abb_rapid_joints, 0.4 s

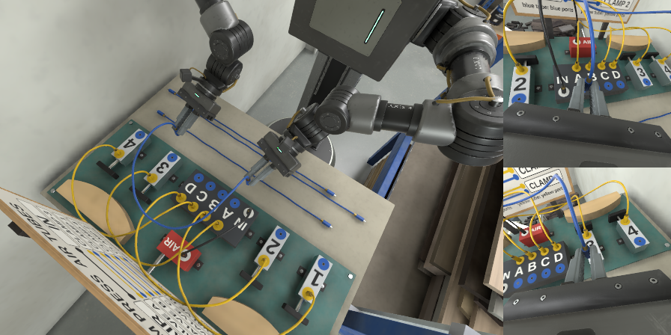R joints 111 18 -126 113 -68 -49 14, 649 -201 178, 83 -12 -54, -14 -99 1, 12. L joints 103 18 -114 109 -44 -48 -29, 646 47 177, 80 -27 -54, -32 -95 0, 10. Torso joints 740. Base. Camera 865 160 768, -37 -20 -91, -59 80 7
T_ROB_R: MoveAbsJ [111.2,17.7,-126.4,113.0,-67.7,-48.6,13.8], vmax, fine, tool0;
T_ROB_R: g_MoveTo 11.7;
T_ROB_L: MoveAbsJ [102.8,17.8,-113.5,108.9,-43.6,-47.9,-29.0], vmax, fine, tool0;
T_ROB_L: g_MoveTo 10.5;
Set_torso [739.8];
Set_base [0.0,0.0,0.0];

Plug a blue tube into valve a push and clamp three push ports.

T_ROB_R: MoveAbsJ [102.5,15.5,-129.8,111.2,-67.5,-57.5,18.4], vmax, fine, tool0;
T_ROB_R: g_MoveTo 0.5;
T_ROB_L: MoveAbsJ [95.1,17.5,-119.1,108.1,-31.0,-56.1,-37.8], vmax, fine, tool0;
T_ROB_L: g_MoveTo 0.0;
Set_torso [740.9];
Set_base [-0.1,0.0,0.0];
